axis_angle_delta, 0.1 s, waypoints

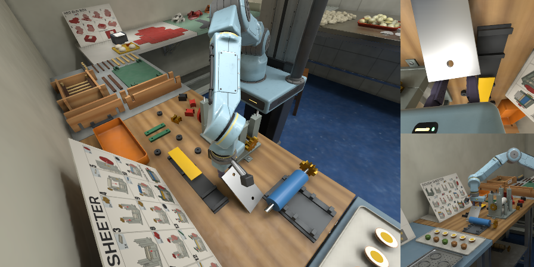R 595 355 64, 0 1 -100, 99 15 0, 34. Base. Camera 812 571 539, -40 -59 -70, -79 61 -6

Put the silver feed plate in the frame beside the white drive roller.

position: -0.7 1.5 -1.1; rotation: -0.05 0.01 -1.00 1.4; gripper: 3.4
base: 0.0 0.0 0.0
